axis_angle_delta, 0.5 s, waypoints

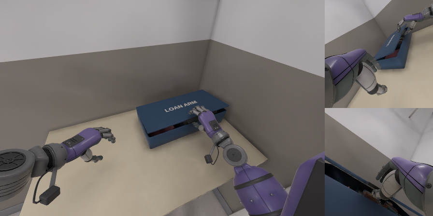R 492 -299 901, 84 5 -55, 55 3 84, 30, tips 15 24 125, 21 69 125, 4 69 125, -13 70 122. L 450 79 922, 23 -25 -94, -63 70 -34, 50, tips 15 -14 124, 21 -79 125, 4 -79 125, -13 -79 122. Base. Head -20 41. Camera 169 -29 1310, 70 -26 -66, -34 -94 0

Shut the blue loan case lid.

right position: 0.0 0.0 -0.7; rotation: -0.38 -0.92 0.05 0.3; gripper: 2.8; thumb: 0.0 0.2 0.0; middle: 0.0 0.0 0.0
left position: 0.0 0.0 0.0; gripper: 5.0; thumb: 0.0 0.0 0.0; index: 0.0 0.0 0.0; middle: 0.0 0.0 0.0; ring: 0.0 0.0 0.0
base: 0.0 0.0 0.0
head: 0.1 0.1
